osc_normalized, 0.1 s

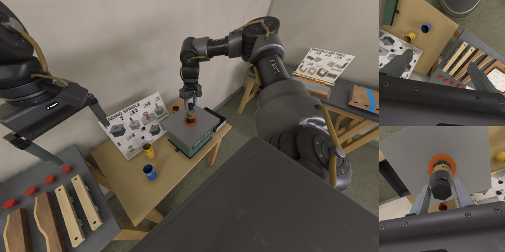R 534 -415 323, 0 0 -100, 3 100 0, 46. L 404 29 543, 0 0 -100, -42 91 0, 110. Base. Camera 110 -51 784, 51 -42 -75, -64 -77 0

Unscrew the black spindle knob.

[0.000, 0.000, 0.000, 0.000, 0.000, -0.004, 0.74, 0.000, 0.000, 0.000, 0.000, 0.000, 0.000, -1.00, 0.000, 0.000, 0.000]
